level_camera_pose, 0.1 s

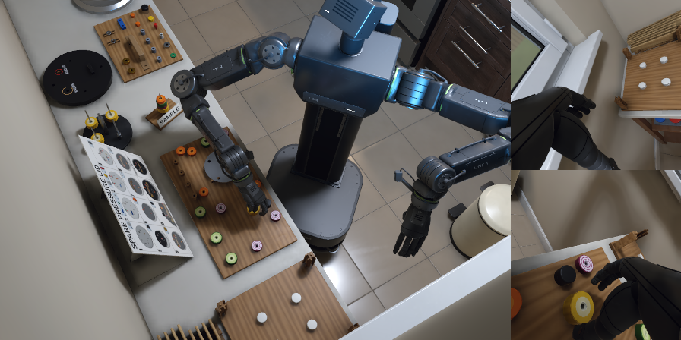R 25 1464 646, -9 99 -11, 76 0 -65, 57, tips 12 4 105, 20 74 106, 5 74 105, -8 34 56, -17 33 50. L 406 1199 449, 0 100 0, 33 0 94, 81, tips 13 10 103, 18 -89 104, 3 -90 105, -11 -90 102, -24 -88 86. Base. Camera 1515, 2 88 47, 100 -2 0
R506866411491599489576500435057t500500500i500500500m500500500r500500500l500500500 L602800362500600500533500594081t500500500i500500500m500500500r500500500l500500500 B500500500

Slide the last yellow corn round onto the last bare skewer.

R506867411491599489576500435056t500501500i500499500m500499500r500500499l499500499
